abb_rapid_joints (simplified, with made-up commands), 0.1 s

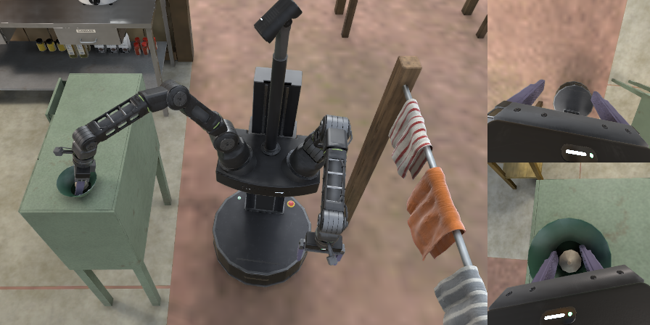R joints 63 9 21 73 -28 64 26, 388 -693 1153, 15 -34 -93, -92 -40 0, 52. L joints -38 29 -40 77 -2 81 1, 549 197 1129, 0 0 -100, 0 -100 0, 110. Torso joints 589. Camera 1128 2 2424, -59 -6 -81, -13 99 1
T_ROB_R: MoveAbsJ [63.3,9.1,21.4,73.3,-27.7,64.4,25.9], v10, fine, tool0;
T_ROB_R: g_MoveTo 51.7;
T_ROB_L: MoveAbsJ [-37.5,28.6,-39.9,76.6,-2.2,80.9,1.5], v10, fine, tool0;
T_ROB_L: g_MoveTo 110.0;
Set_torso [589.1];

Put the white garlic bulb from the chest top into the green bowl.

T_ROB_R: MoveAbsJ [63.2,8.9,21.4,72.5,-27.5,65.5,25.6], v40, fine, tool0;
T_ROB_R: g_MoveTo 52.0;
